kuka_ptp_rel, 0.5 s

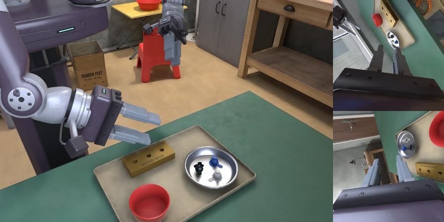R joints -14 35 52 72 -61 -51 -75, 520 79 197, 40 79 -46, -12 -46 -88, 38. L joints 72 52 9 131 -103 -54 46, 290 321 192, 66 -52 -54, -5 68 -73, 26. Torso joints 815. Camera 860 -134 531, -64 49 -59, 61 80 0

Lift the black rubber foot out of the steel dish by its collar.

R: PTP_REL {A1 -3.00, A2 11.20, A3 -10.05, A4 -2.23, A5 -4.61, A6 3.77, A7 33.45}
L: PTP_REL {A1 -15.95, A2 -8.30, A3 2.30, A4 -2.77, A5 2.81, A6 7.04, A7 -40.72}
